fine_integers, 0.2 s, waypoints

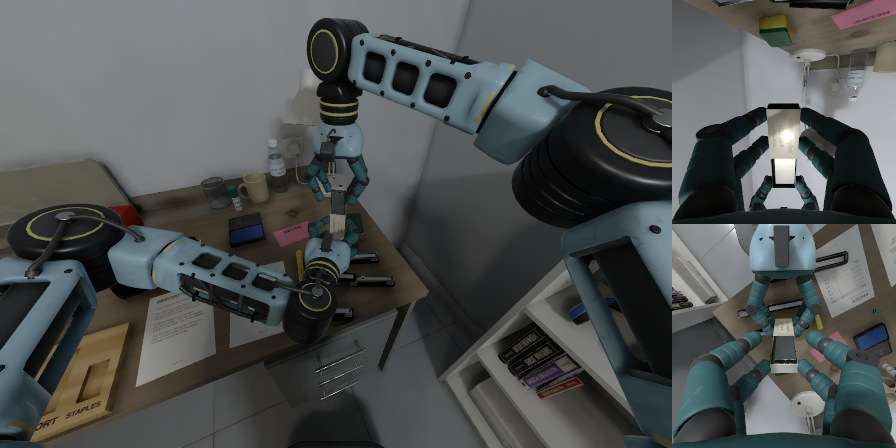R 513 -3 289, -3 1 -100, 19 98 0, 45, tips 18 -30 131, 19 31 131, -19 22 132, -19 -22 132. L 507 -2 193, 96 -18 -19, 18 98 1, 29, tips 19 22 130, 19 -23 131, -19 -23 131, -19 22 131. Base. Head 0 42. Camera 137 0 542, 74 0 -67, 0 -100 0
51328,-260,28875,-2947,-30925,-77,4492,1849,-3039,13068,1857,3073,13095,-1857,2187,13239,-1857,-2174,13240,50687,-151,19305,1700,17576,-1276,2858,1857,2184,13040,1857,-2294,13055,-1857,-2266,13115,-1857,2238,13063,0,0,0,9,7316

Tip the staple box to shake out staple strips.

51410,-262,29213,-2938,-30935,-59,4538,1849,-3060,13071,1857,3111,13099,-1857,1109,12944,-1857,-1109,12945,50717,-161,19292,1703,17592,-1270,1400,1856,1621,12879,1857,-1427,12848,-1857,-1539,12953,-1857,1485,12840,0,-2,0,25,7322
